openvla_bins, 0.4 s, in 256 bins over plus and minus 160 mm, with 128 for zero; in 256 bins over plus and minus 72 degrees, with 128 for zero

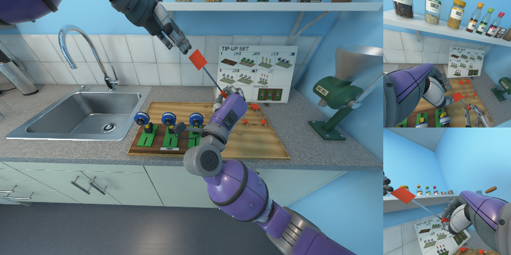R 101 -102 396, 6 -57 82, 74 -53 -42, 7, tips 15 36 124, 23 58 125, 6 57 125, -10 42 56. L -19 -213 337, 69 61 38, -4 55 -83, 16, tips 15 -32 124, 23 -63 125, 6 -63 125, -10 -40 66. Base. Head 2 44. Camera 425, 0 -72 -69

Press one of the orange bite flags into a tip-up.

128 128 128 128 128 128 0 127 128 128 128 128 128 128 128 128 128 129 128 138 129 129 127 126 131 41 128 128 128 128 128 128 128 129 128 128 128 128 128 128 128 128 128
